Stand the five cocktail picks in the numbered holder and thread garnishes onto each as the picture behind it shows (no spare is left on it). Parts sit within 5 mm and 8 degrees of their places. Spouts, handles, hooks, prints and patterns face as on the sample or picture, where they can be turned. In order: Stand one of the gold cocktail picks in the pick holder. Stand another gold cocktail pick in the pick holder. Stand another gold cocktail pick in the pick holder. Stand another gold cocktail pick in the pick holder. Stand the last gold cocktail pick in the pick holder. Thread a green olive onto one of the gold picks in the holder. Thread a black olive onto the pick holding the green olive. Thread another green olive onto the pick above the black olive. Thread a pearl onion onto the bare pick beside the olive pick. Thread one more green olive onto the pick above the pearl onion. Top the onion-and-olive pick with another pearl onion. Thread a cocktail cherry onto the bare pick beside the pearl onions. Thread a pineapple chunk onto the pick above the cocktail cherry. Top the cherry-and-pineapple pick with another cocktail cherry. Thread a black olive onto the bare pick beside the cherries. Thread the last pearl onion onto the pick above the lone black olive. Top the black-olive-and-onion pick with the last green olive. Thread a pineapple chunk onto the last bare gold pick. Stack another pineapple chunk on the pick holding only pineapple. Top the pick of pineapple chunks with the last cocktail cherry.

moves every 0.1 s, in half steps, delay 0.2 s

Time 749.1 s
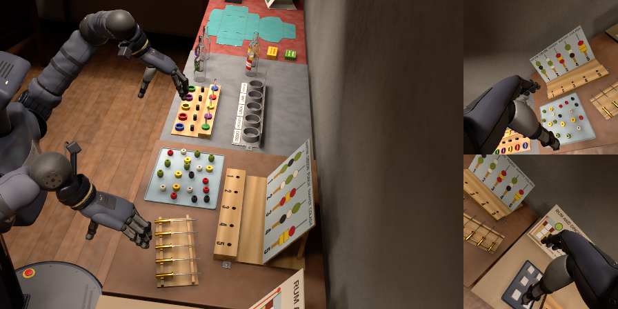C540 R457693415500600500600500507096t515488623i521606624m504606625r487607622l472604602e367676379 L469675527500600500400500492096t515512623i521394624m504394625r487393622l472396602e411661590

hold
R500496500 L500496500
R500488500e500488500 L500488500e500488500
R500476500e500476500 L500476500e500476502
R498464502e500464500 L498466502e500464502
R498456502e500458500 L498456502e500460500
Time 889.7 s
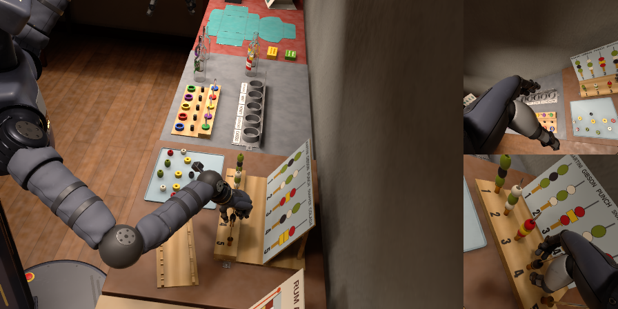C540 R525757492500600500585500552033t515523624i524571625m506570625r490541561l478540556e458701414 L471628559500600500406500467096t515512623i521394624m504394625r487393622l472396602e399614606

R499410502t500501500i500499500m500499501r500500502l500500502
R486408511500496500500
R471422521500490500500r500499501
R447462537500484500500r500499501
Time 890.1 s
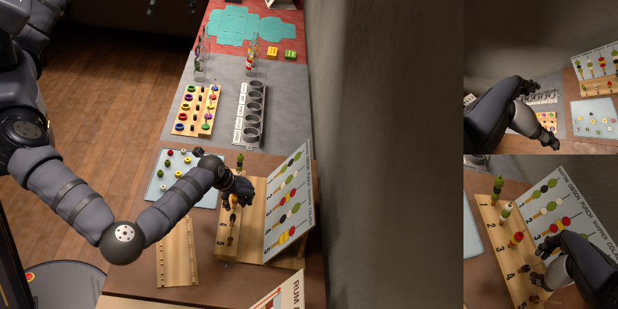C540 R525742493500600500585500552031t515523625i524570626m506570625r490541564l478539559e459697413 L471628559500600500406500467096t515512623i521394624m504394625r487393622l472396602e399614606

R429502550499478502500e503502505
R420532558499474502500r500500501e502510507
R420540560500470500500r500500501
R420544558500470500500
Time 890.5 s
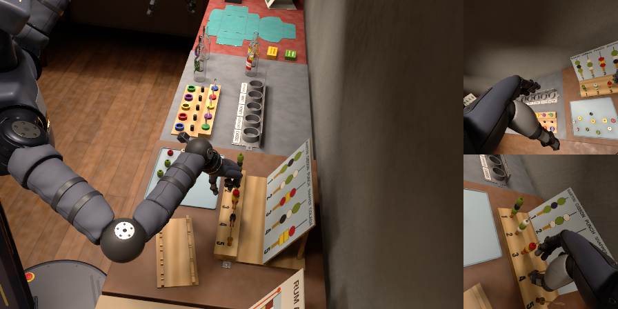C540 R515735499500600500579500561030t515524624i524570626m506569626r490540565l478539559e460694413 L471628559500600500406500467096t515512623i521394624m504394625r487393622l472396602e399614606

R420546558500472500500
R422546558500472500500
R423546556500472500500
R423544556500472500500
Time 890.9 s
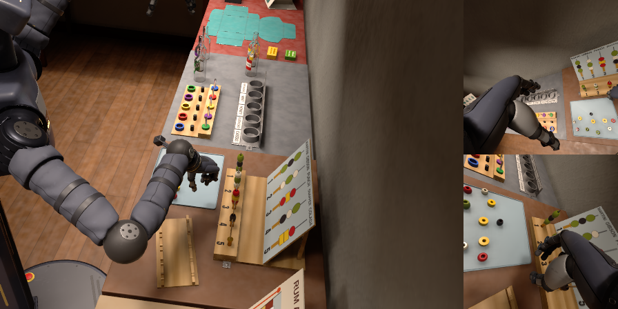C540 R496745513501600500562500578030t515524624i524570626m506569626r490540566l478539559e460699416 L471628559500600500406500467096t515512623i521394624m504394625r487393622l472396602e399614606

R421546556501472502500
R423544554501474502500
R428544552500474500500e505528539
R441534543500478500500
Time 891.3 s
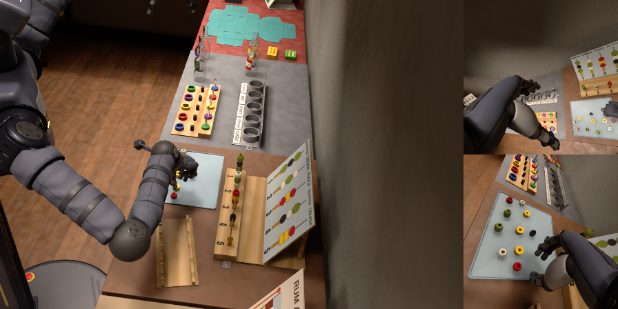C540 R480755525500600500545500589030t515524624i524570626m506569626r490540566l478539559e461706422 L471628559500600500406500467096t515512623i521394624m504394625r487393622l472396602e399614606

R455524532500484500500
R474514517
hold
hold
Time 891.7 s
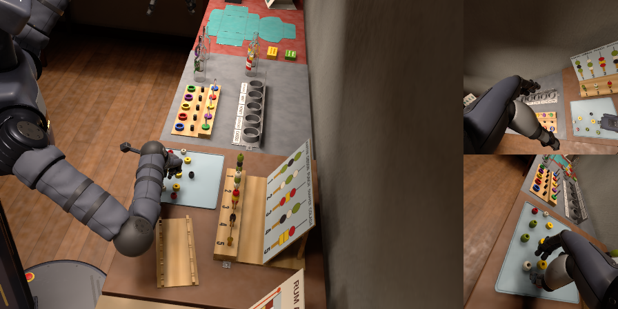C540 R468762534500600500532500595030t515524624i524570626m506569626r490540566l478539559e462712430 L471628559500600500406500467096t515512623i521394624m504394625r487393622l472396602e399614606

hold
R502514501
R502528501t500504500i500494500m500495500
R499534502500498500500t500505500m500494500
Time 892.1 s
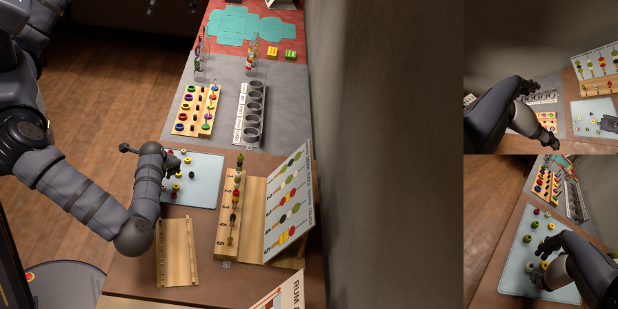C540 R468762534500600500532500595030t515524624i524570626m506569626r490540566l478539559e462712430 L471628559500600500406500467096t515512623i521394624m504394625r487393622l472396602e399614606

R500532500t500505500i500493500m500494500
R500526500t500505500i500493500m500494500
R500518500t500504500i500493500m500494500
Rt499504500i500493500m500494500
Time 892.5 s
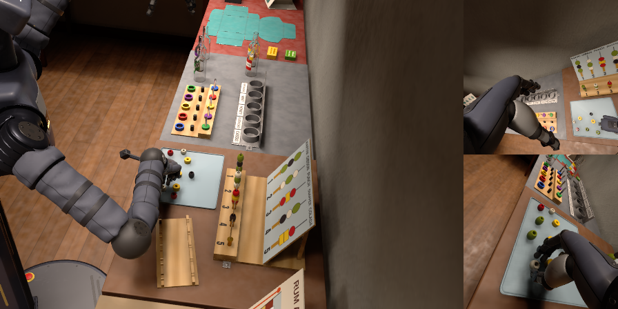C540 R468769534500600500531500595021t515528624i524564626m506564626r490540566l478539559e461715431 L471628559500600500406500467096t515512623i521394624m504394625r487393622l472396602e399614606

Rt500499500i500498499m500494499
Rt500506498i499495498m500498498
Rt502516495i498493497m500495497r500500497l501500498
Rt502523493i498490497m500494496
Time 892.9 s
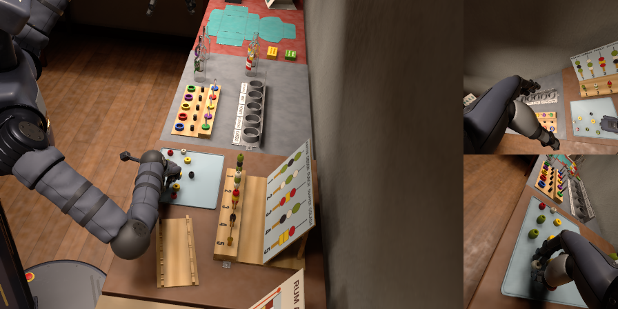C540 R468771534500600500531500595015t515528625i524559626m506557626r490540566l478539559e460716431 L471628559500600500406500467096t515512623i521394624m504394625r487393622l472396602e399614606

Rt503521494m500493497r500500497l501500497
R500498500500502500500t503521493i498488496m500492496r500500497
R500480500500506500500t503521493i497487495m499491496r500500497l501500498
R502456499500510500500r500500497l500500498
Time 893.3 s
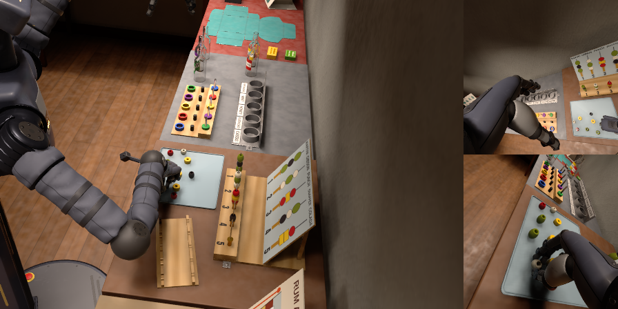C540 R468771534500600500531500595012t515531624i524559626m506558625r490540563l479539557e460716431 L471628559500600500406500467096t515512623i521394624m504394625r487393622l472396602e399614606

R515430490500514500500r500500497l500500498
R530420478500520500500
R551428463500522500500t503522492r500501497l500501498
R567444451500522500500e506454460
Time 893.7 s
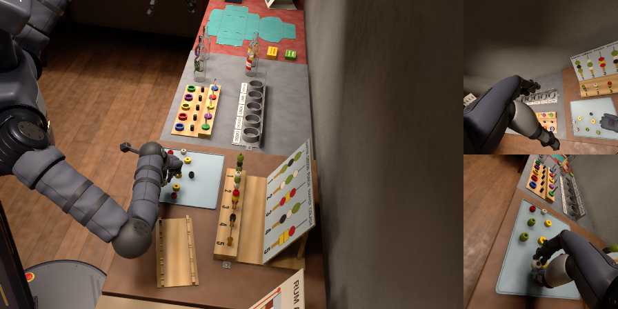C540 R470760533500600500539500592011t515531624i524559626m506557625r490540560l479539554e461713430 L471628559500600500406500467096t515512623i521394624m504394625r487393622l472396602e399614606

R577452446500520500500
R577456444500520500500r499501499l500501498
R577458444500520500500
R577456444500520500500
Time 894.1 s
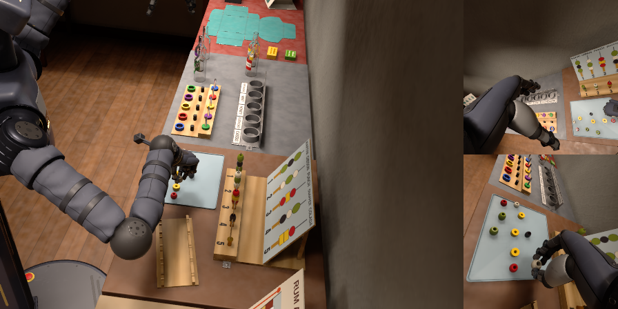C540 R484748522500600500553500585011t515532624i524559626m506557625r490541557l479540552e462705423 L471628559500600500406500467096t515512623i521394624m504394625r487393622l472396602e399614606

R577456444500520500500r500501499l500501499
R577460444500520500500
R579464444500520500500
R580470442498522499500
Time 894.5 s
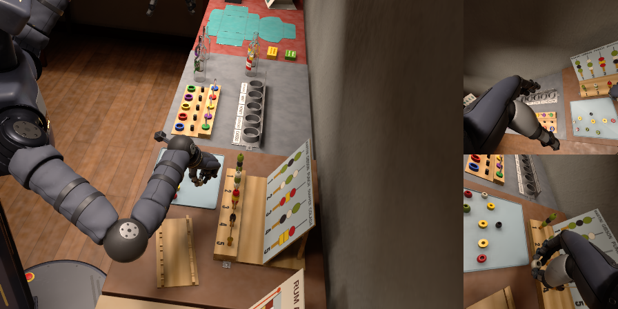C540 R501739510500600500565500576011t515532624i524559626m506557625r490542556l478542551e461698416 L471628559500600500406500467096t515512623i521394624m504394625r487393622l472396602e399614606

R580480442498520499500
R577492446500518500500
R561500456501516498500
R542504471501512498500
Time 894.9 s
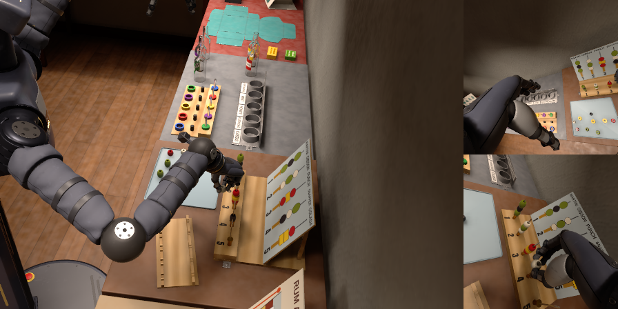C540 R518734498500600500576500565011t515532624i524559626m506557625r490542556l478542550e460694413 L471628559500600500406500467096t515512623i521394624m504394625r487393622l472396602e399614606

R521504485
hold
R500500500
hold
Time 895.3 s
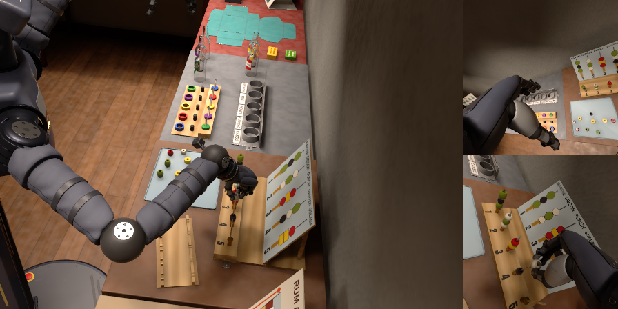C540 R526734492500600500580500560011t515532624i524559626m506557625r490542556l478542550e460694412 L471628559500600500406500467096t515512623i521394624m504394625r487393622l472396602e399614606

hold
R498510499
R498520499e499498498
R498526501
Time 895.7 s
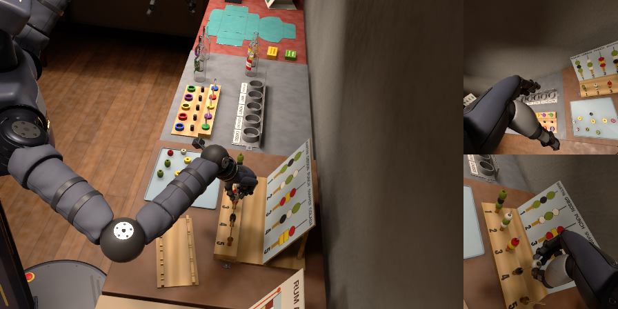C540 R526734492500600500580500560011t515532624i524559626m506557625r490542556l478542550e460694412 L471628559500600500406500467096t515512623i521394624m504394625r487393622l472396602e399614606

R500530500
R498542499
R498558499
R500562500
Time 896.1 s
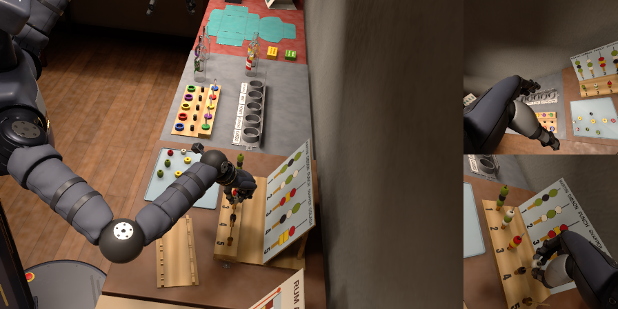C540 R526739492501600501580499560011t515532624i524559626m506557625r490542556l478542550e460694412 L471628559500600500406500467096t515512623i521394624m504394625r487393622l472396602e399614606

R501562498
R501550498i497486495m500493497r500501500
R499540498
R498524499
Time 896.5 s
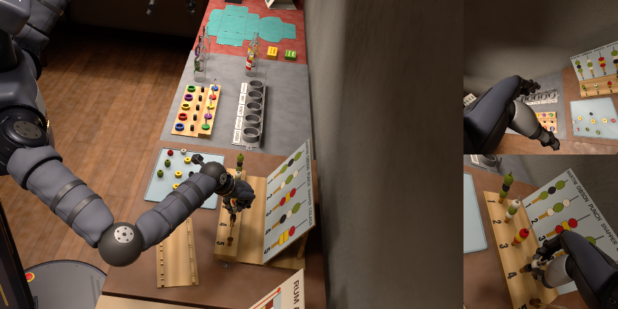C540 R526749492501600500580499560011t515532624i524559626m506557625r490542556l478542550e459698413 L471628559500600500406500467096t515512623i521394624m504394625r487393622l472396602e399614606

hold
hold
hold
R501510498t503516495i499489496m500494498
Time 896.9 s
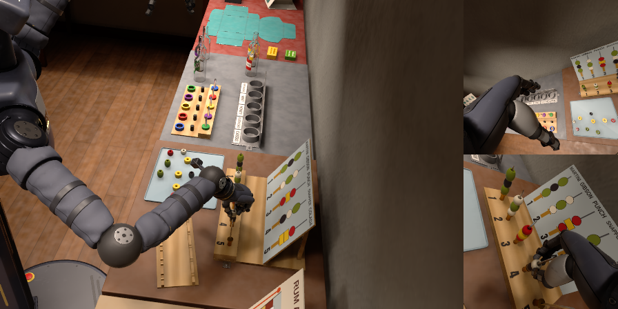C540 R526752493501600501580499560011t515532624i523559626m506557625r490543556l478542550e458699413 L471628559500600500406500467096t515512623i521394624m504394625r487393622l472396602e399614606

R499506498t501506499i500496499m500498499
Rt500499500i500501500m500501500
Rt500498500i499502500m500502500
R500506500t500497500i499504500m500503500
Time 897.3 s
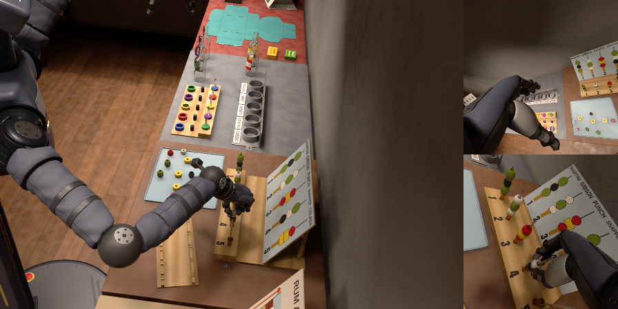C540 R526752492501600500580499560013t515531625i524559626m506558625r490543556l478542550e458699413 L471628559500600500406500467096t515512623i521394624m504394625r487393622l472396602e399614606

Rt500497500i499504500m500504500
Rt500491500i500511499m500511500r500498503l500498504
Rt500495500i500508499r500499503l500499503
Rr500498507l501498506
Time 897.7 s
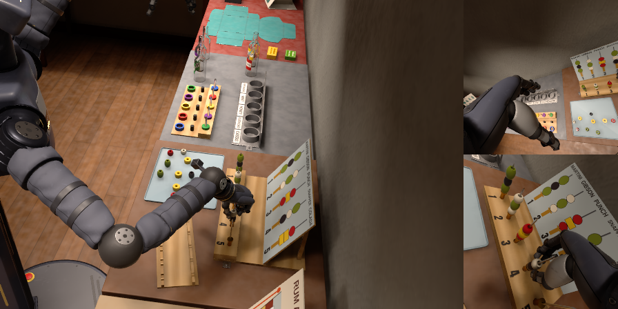C540 R526753492500600500580500560020t515527625i523564626m506562625r490543556l478542551e458699413 L471628559500600500406500467096t515512623i521394624m504394625r487393622l472396602e399614606

R499488502i500501500r500500504l501499502
R500468500t500501500r500500504l501498503
R500440500r500500502l501499503
R498416499r500500502
